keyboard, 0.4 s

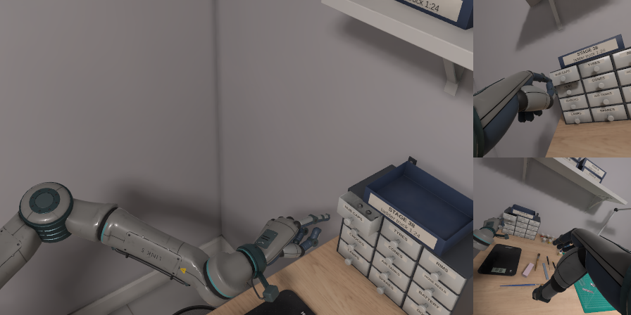R -66 552 243, 20 91 36, 93 -29 21, 93, tips 15 -10 122, 21 103 119, 4 105 123, -13 105 119, -28 101 98. L 150 755 656, 71 64 29, -33 67 -67, 0, tips 33 -78 95, 29 -111 116, 5 -29 74, -8 -26 68, -19 -28 64. Camera 1677, 0 63 78, 100 0 0

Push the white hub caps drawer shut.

L> d3 w2
